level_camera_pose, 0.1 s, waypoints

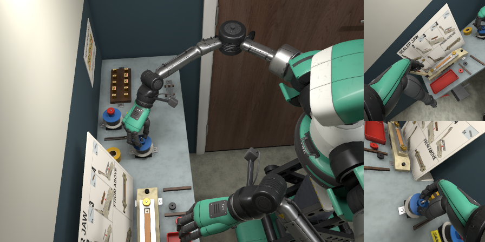R -148 1043 717, 1 100 -6, -59 -4 -81, 21, tips 16 25 125, 24 61 126, 6 61 125, -10 43 56, -22 42 51. L 58 816 322, 0 100 0, 100 0 -1, 96, tips 15 12 123, 21 -106 124, 4 -106 125, -13 -107 122, -28 -104 102. Camera 1115, 0 79 61, 100 0 0
R463761429501600494441496419021t500500500i500500500m500500500r500500500l500500500 L514704330500600500600500499096t500500500i500500500m500500500r500500500l500500500

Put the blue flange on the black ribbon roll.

R463759429501600494441496419034t500493499i500510500m500509500r500499502l500500502 L514704330500600500600500500096
